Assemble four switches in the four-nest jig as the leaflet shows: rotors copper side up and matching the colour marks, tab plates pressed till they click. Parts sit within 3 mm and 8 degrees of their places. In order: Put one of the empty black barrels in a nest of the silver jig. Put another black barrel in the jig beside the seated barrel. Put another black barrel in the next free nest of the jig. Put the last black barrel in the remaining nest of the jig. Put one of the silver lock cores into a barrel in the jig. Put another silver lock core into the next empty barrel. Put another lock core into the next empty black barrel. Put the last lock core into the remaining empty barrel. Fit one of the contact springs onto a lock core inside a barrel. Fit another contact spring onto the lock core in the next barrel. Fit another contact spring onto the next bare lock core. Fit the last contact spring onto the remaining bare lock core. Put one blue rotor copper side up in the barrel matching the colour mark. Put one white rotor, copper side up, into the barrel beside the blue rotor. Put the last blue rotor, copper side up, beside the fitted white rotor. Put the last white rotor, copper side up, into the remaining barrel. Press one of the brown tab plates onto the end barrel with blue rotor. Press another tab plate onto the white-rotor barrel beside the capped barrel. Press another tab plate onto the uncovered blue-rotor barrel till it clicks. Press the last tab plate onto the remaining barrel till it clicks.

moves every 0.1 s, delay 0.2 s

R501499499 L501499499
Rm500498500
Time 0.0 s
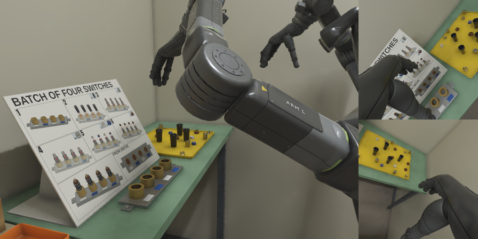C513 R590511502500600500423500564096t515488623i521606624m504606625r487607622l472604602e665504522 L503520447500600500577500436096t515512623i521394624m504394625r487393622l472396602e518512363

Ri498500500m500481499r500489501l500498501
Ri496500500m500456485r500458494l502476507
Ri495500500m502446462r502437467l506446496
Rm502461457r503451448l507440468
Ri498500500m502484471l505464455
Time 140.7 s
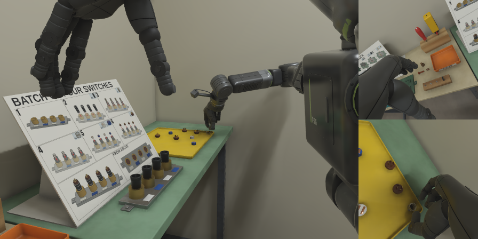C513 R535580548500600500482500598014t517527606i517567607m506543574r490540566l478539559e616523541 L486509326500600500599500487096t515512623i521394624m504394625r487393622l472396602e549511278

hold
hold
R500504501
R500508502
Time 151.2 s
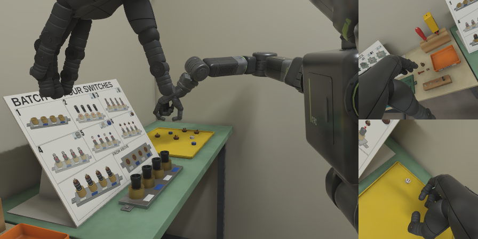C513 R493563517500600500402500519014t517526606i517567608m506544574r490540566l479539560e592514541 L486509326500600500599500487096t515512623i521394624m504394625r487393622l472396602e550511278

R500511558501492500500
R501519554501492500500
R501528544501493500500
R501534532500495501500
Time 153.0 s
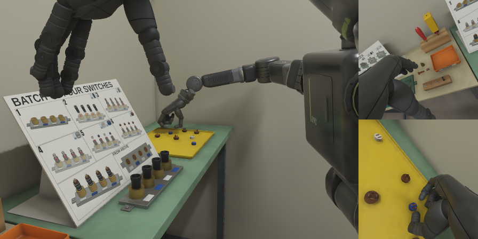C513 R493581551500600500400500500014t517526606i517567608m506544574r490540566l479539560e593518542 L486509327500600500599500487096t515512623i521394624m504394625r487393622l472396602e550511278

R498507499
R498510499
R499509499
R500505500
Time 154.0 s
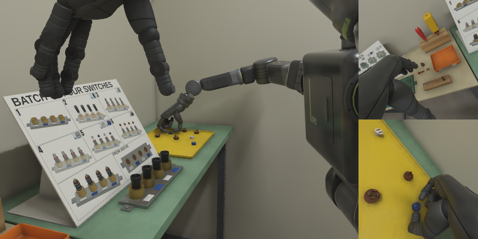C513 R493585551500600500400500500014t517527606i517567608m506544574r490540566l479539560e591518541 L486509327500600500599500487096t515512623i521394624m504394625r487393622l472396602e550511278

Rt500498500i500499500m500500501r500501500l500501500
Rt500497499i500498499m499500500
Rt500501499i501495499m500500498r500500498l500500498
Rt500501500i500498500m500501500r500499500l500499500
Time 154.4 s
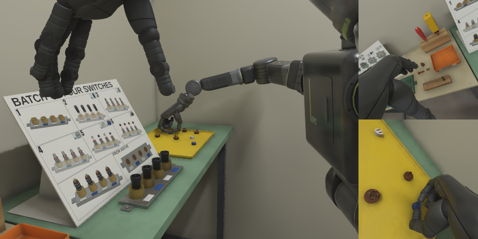C513 R493585551500600500400500500007t517530606i518562608m506543574r490540566l479539559e591518541 L486509327500600500599500487096t515512623i521394624m504394625r487393622l472396602e550511278

Rt500504501i500498501m500500501
Rt500501500i500499500r500500501l500500501
Rt501503498i501497498m500500498r500501498l500501499
Rt501503498i501496498m500500497r500500497l501500497
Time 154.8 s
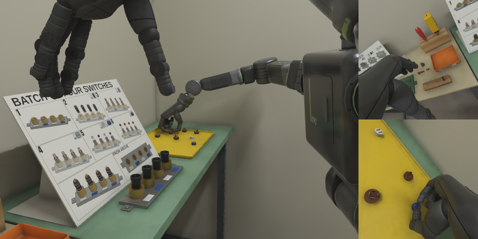C513 R493585551500600500400500500005t517531607i518559608m506544574r490540566l479539559e591518541 L486509327500600500599500487096t515512623i521394624m504394625r487393622l472396602e550511278

Rt500505498i501495498m500500497r500500497l501501497
R500496499m500500497r500500497
R500491499m500500497r500500497l500500498
R500481498500502501500t500504498m500500497r500500497l500500498
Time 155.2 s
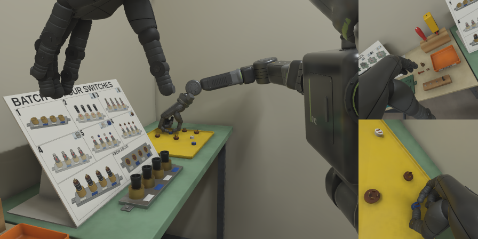C513 R493585551500600500400500500005t518532607i519560608m506544571r490540563l479540556e591518541 L486509327500600500599500487096t515512623i521394624m504394625r487393622l472396602e550511278

R501470494500505500500
R501464486500508500500m500500497r500500497l500501498
R501463476500510500500
R501468465500511500500m500500497r499501498l500501498
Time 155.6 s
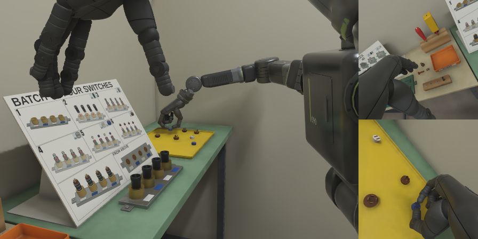C513 R492577550500600500400500504005t518532607i519560608m506544567r491540560l479540554e594517542 L486509327500600500599500487096t515512623i521394624m504394625r487393622l472396602e550511278

R501474454500513500500
R502483446500516500500
R501489442500518500500m500501499r500501499l500501499e484490498
R501495440499519500500e475487496
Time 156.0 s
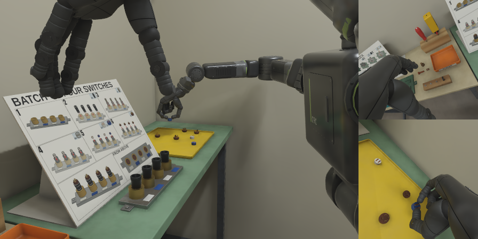C513 R493566535500600500402500520005t518532607i519560608m506544564r490541557l478541552e594515542 L486509327500600500599500487096t515512623i521394624m504394625r487393622l472396602e550511278

R501497440499520500500e466485492
R501499440499520499500m500501499r500502499e459486487
R500498440500520499500e451483483
R501499439500520500500e446483477
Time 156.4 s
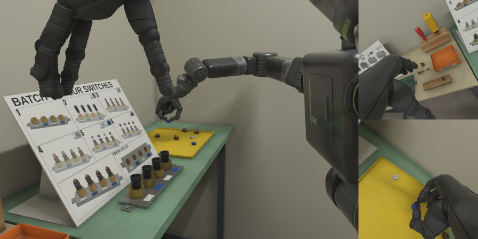C513 R493564512499600500411499545005t518532607i519560608m506545563r490542556l478542551e582510539 L486509326500600500599500487096t515512623i521394624m504394625r487393622l472396602e549511278

R501500440500519500500e445485472
R502500440499519500500e444488466
R501500441499518500500e445489460
R501500441499517500500e447492455
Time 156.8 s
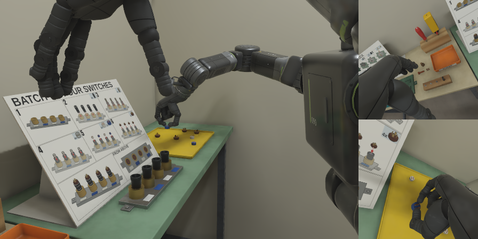C513 R492564488500600500426499567006t518532607i519560608m506545562r490543556l478542551e560504529 L486509326500600500599500487096t515512623i521394624m504394625r487393622l472396602e549511278

R502501442500515499500e451493451
R502503446500513499500e458496452
R502504453500511500500e467492454
R502507465499508500500e477493462
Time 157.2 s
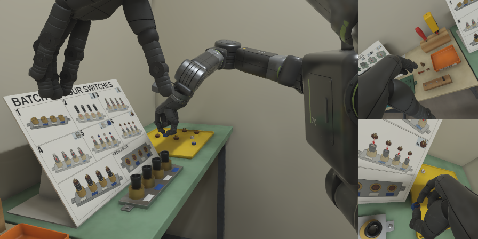C513 R492564464500600500443500582006t518532607i519560608m506545562r490543556l478542551e541501510 L486509326500600500599500487096t515512623i521394624m504394625r487393622l472396602e549511278

R501509477e485497473
R501508488499502500500
hold
R501500500500500500500
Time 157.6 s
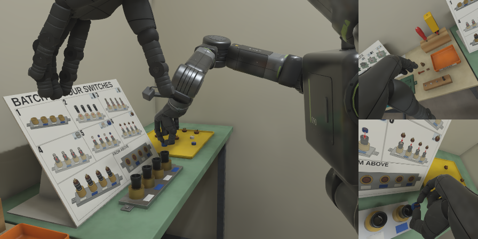C513 R492568451500600500451500587006t518532607i519560608m506545562r490543556l478542551e534500499 L486509326500600500599500487096t515512623i521394624m504394625r487393622l472396602e549511278

hold
hold
hold
hold
R501499502
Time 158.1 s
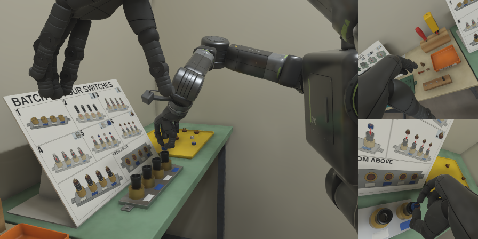C513 R492568450500600500451500587006t518532607i519560608m506545562r490543556l478542551e533500499 L486509326500600500599500487096t515512623i521394624m504394625r487393622l472396602e549511278

hold
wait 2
R501500501
R501501502500498500500
R501503502500496500500
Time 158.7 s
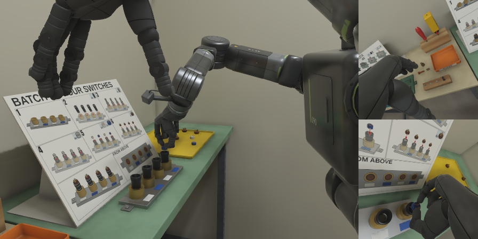C513 R492568451500600500451500587006t518532607i519560608m506545562r490543556l478542551e533500499 L486509326500600500599500487096t515512623i521394624m504394625r487393622l472396602e549511278

R501504502
R501504501
R501504501
R501503500
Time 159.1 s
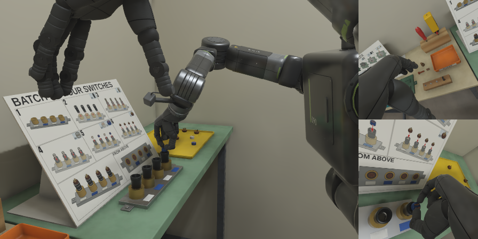C513 R492570451500600500448500585006t518532607i519560608m506545562r490543556l478542551e534501500 L486509326500600500599500487096t515512623i521394624m504394625r487393622l472396602e549511278

R501503500
R501503500
R501502501
hold
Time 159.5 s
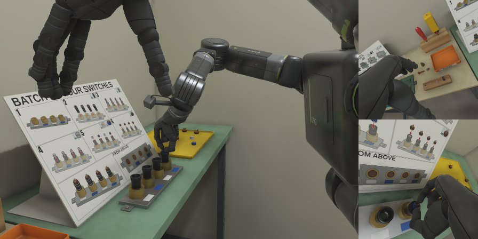C513 R492572451500600500448500585006t518532607i519560608m506545562r490543556l478542551e533502500 L486509326500600500599500487096t515512623i521394624m504394625r487393622l472396602e549511278

hold
Rt500503498i500496498
Rt500501499i500499499
Rt500499500i500501500
Rt500498500
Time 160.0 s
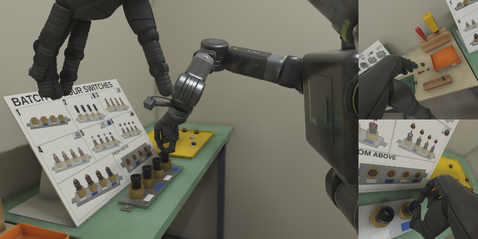C513 R492572451500600500448500585006t518532607i518560608m506545562r490543556l478542551e533502500 L486509326500600500599500487096t515512623i521394624m504394625r487393622l472396602e549511278

Rt500497500i500502500
Rt500494501i499507500m500499505r500499502l500500502
Rt500496500m500498507r500498506l501498505
Rm500498507r500499504l501497504
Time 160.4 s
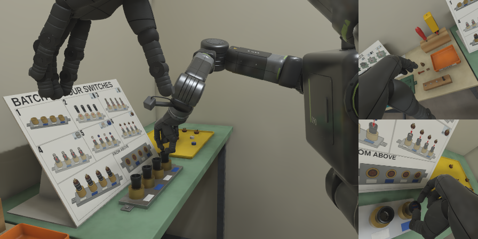C513 R492572451500600500448500585009t518530607i518562608m506545563r490543556l478542551e533502500 L486509326500600500599500487096t515512623i521394624m504394625r487393622l472396602e549511278

R501498501m500500506r500497504l500498504
R502492502500499500500m500500505r500498504l500500503
R502486505500498500500
R505482514500497500500l501500502
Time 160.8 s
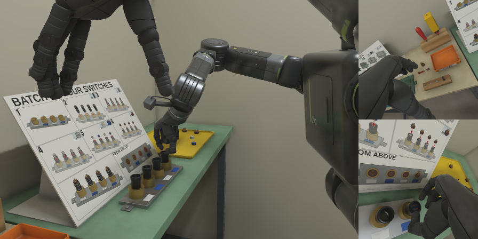C513 R492572451500600500448500585014t518526607i517567608m506543572r490540562l478539557e534502500 L486509326500600500599500487096t515512623i521394624m504394625r487393622l472396602e549511278

R508482525500495500500r500501502
R511485538500492501500e529492538
R514490548500490500500e540495547
R516494553500488500500e548500550
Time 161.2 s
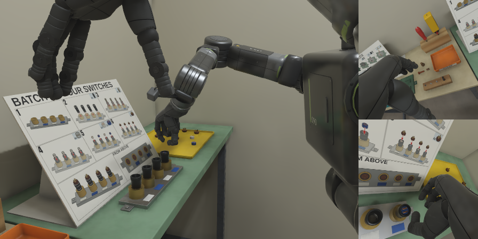C513 R494565458500600500443500582014t518526607i517567608m506543574r490540565l479539559e541498510 L486509326500600500599500487096t515512623i521394624m504394625r487393622l472396602e549511278

R516496554500487500500e554508550
R516497554500486500500e559512546
R516498555500485500500e565516542
R516499554500485500500
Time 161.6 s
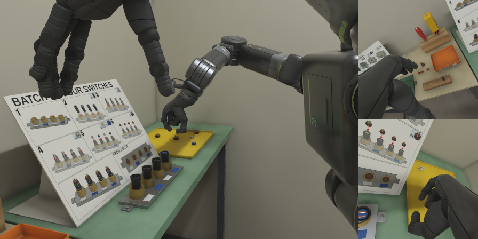C513 R500563478500600500430500571014t518526607i517567608m506543574r490540566l479539559e562500529 L486509326500600500599500487096t515512623i521394624m504394625r487393622l472396602e549511278

R516500555500485500500
R516500555500484500500
R516501555500485500500
R516504553500485500500
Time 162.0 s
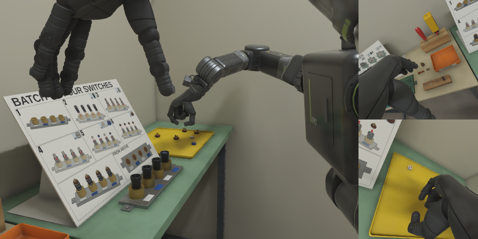C513 R507563500500600500417500555014t518526607i517567608m506543574r490540566l479539559e589510541 L486509326500600500599500487096t515512623i521394624m504394625r487393622l472396602e549511278

R515509552501486501500
R514515547501488501500
R512521541501490500500
R509527530500491500500
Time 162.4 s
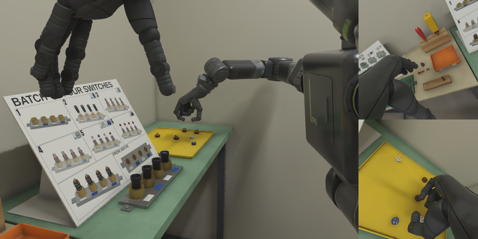C513 R513566520500600500407500538014t518526607i517567608m506543574r490540566l479539559e611521542 L486509326500600500599500487096t515512623i521394624m504394625r487393622l472396602e549511278

R506531522500492500500
R503527512500495500500
R501521505e502503499
R501511501e500503499
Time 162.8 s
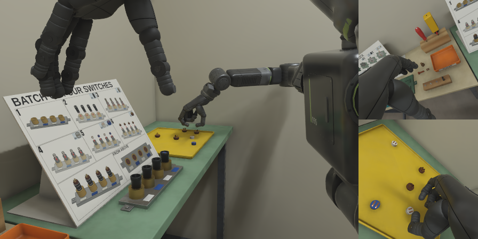C513 R516577532500600500404500527014t518526607i517567608m506543574r490540566l479539559e617523541 L486509326500600500599500487096t515512623i521394624m504394625r487393622l472396602e549511278

Re501502500
R500499499
hold
hold
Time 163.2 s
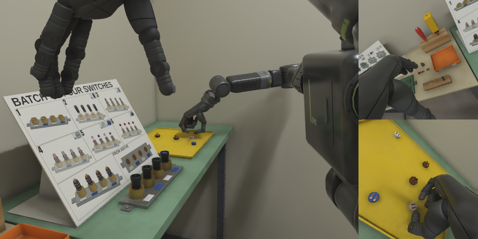C513 R516581533500600500403500526014t518526607i517567608m506543574r490540566l479539559e617524541 L486509327500600500599500487096t515512623i521394624m504394625r487393622l472396602e549511278

R500499500
hold
R499499499
hold
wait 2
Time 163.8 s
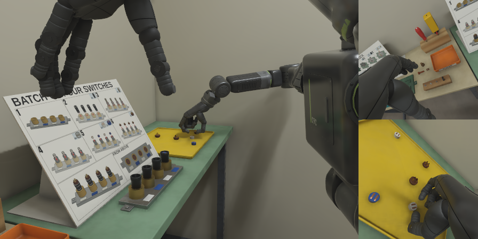C513 R516581532500600500403500526014t518526607i517567608m506543574r490540566l479539559e617524541 L486509326500600500599500487096t515512623i521394624m504394625r487393622l472396602e549511278

R499504500
R498508500
R498510500
R499508500
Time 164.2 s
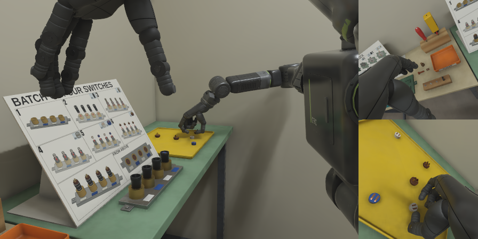C513 R516583532500600500403500526014t518526607i517567608m506543574r490540566l479539559e616524541 L486509326500600500599500487096t515512623i521394624m504394625r487393622l472396602e549511278

R500505500
hold
hold
R500499500
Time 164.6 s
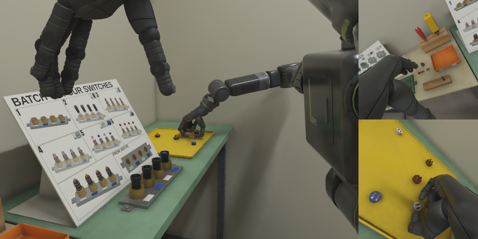C513 R515585532500600500403500526014t518526607i517567608m506543574r490540566l479539559e615523541 L486509326500600500599500487096t515512623i521394624m504394625r487393622l472396602e549511278

hold
Rt500506500i501495500
Rt500510500
Rt500508500i500495500
Rt500501500i500495500
Rt500494499i500498499
Rt500497498i501497498m500500499r500500499l500500499
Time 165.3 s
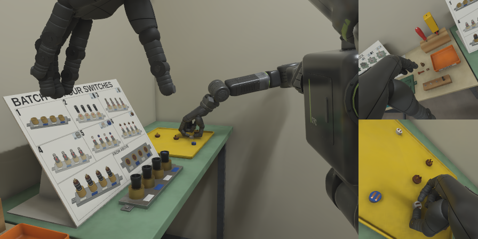C513 R515585532500600500403500526004t518534607i518563608m506543574r490540566l479539559e615523541 L486509326500600500599500487096t515512623i521394624m504394625r487393622l472396602e549511278

Rt500502498i501495498m500500497r500500497l500500497
Rt501505499m500500497
Rt500499501i500501501m500500502r500500502l500500502
Rt500501499i500498499m500500502r500500502l500500502
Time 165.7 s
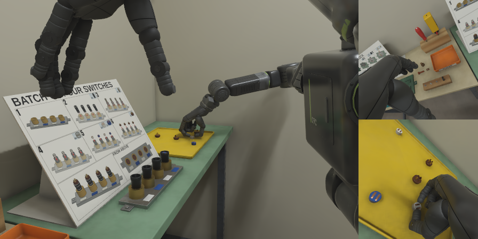C513 R515585532500600500403500526005t518531606i518560607m506543572r490540564l479539557e615523541 L486509326500600500599500487096t515512623i521394624m504394625r487393622l472396602e549511278

Rt500504498i500496498m500501498r500501498l500500499
Ri500495498m500500498r500500498l501500498
R500496500t500503499i500497499m500499498r500500498
R500492500500499500500t500499499i500502499m500499501r500500501l500500501
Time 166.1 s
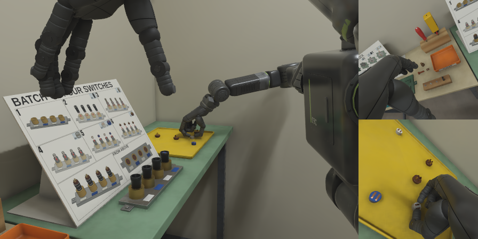C513 R515585532500600500403500526005t518532606i518560608m506544571r490541563l479539557e615523541 L486509326500600500599500487096t515512623i521394624m504394625r487393622l472396602e549511278

R500491500500494500500t500495501i500506500m500500502r500500502l500500502
R500493500500487500500t500494502i499507500
R500496500500482500500t499496500m500500502r500500502l500500502
R500497499500480500500t500499499m500501502
